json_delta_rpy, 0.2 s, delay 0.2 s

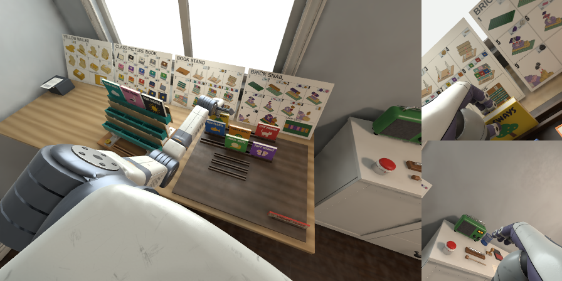R 501 -405 380, 53 0 -85, 85 0 53, 96, tips 15 -12 123, 21 106 124, 4 106 125, -13 107 122, -28 104 102. L 680 411 107, 18 6 -98, -94 -28 -19, 7, tips 15 -36 124, 23 -59 125, 6 -59 125, -10 -40 60, -21 -40 54. Base. Head 37 52. Camera 110 45 754, 49 36 -79, 60 -80 0

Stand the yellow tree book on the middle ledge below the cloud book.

{"left": {"position": {"x": 0.0, "y": -0.1, "z": 14.5}, "grip": 0.00}}
